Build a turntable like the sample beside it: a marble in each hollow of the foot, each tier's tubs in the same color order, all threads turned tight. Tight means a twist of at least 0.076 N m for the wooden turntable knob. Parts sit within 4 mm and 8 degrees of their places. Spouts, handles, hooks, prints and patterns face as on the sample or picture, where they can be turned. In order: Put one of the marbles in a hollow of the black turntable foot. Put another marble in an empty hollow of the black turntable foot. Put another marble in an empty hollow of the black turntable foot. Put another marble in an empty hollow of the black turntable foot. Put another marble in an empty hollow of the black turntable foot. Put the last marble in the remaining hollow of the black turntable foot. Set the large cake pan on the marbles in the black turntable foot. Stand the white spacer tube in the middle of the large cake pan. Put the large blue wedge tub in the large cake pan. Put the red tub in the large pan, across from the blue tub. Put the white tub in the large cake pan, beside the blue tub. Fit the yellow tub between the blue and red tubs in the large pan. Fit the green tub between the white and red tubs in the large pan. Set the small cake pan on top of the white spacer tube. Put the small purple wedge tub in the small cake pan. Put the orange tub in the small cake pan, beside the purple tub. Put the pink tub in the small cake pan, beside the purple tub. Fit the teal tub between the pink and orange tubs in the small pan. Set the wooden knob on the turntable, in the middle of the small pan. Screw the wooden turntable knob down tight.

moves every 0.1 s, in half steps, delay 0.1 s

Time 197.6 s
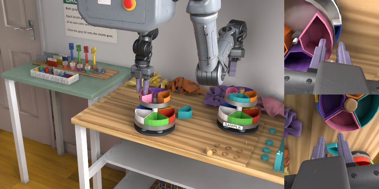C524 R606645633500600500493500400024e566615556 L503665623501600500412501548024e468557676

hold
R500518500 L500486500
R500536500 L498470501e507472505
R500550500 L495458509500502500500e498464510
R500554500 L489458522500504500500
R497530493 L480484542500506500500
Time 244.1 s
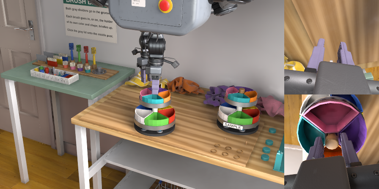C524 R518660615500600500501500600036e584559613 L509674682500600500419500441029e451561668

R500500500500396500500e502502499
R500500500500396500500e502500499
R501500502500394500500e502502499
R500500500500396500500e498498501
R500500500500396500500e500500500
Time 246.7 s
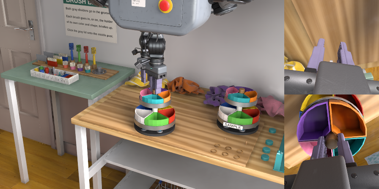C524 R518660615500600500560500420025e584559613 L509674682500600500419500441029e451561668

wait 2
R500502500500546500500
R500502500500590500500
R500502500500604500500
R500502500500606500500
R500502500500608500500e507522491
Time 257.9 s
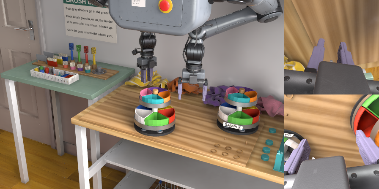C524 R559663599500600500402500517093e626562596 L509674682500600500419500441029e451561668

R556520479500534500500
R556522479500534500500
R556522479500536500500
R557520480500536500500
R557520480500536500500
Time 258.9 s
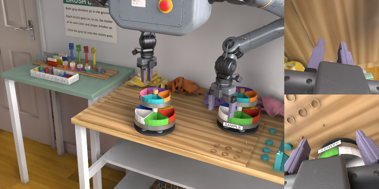C524 R589674589500600500433500574093e649564567 L509674682500600500419500441029e451561668

hold
hold
R498500501500500500500
hold
R500500500
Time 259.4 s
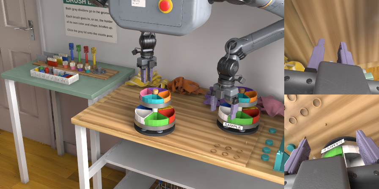C524 R590674588500600500435500576093e649564565 L509674682500600500419500441029e451561668

hold
hold
hold
hold
hold
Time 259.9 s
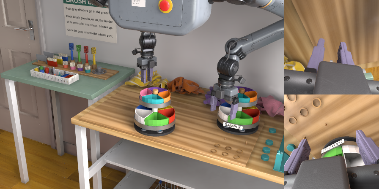C524 R590674588500600500435500576093e649564565 L509674682500600500419500441029e451561668

done
